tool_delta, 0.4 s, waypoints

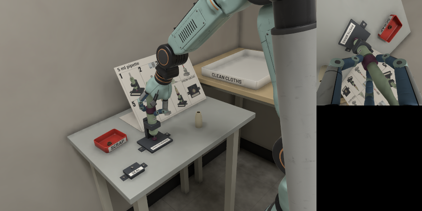R -67 433 825, -35 87 33, -64 -49 59, 35, tips 0 -25 146, 22 14 146, -22 13 146. Base. Camera 1351, -4 46 89, 100 10 0

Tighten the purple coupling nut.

R502501501500475544485t500510497i481492491m517493492 B500500500
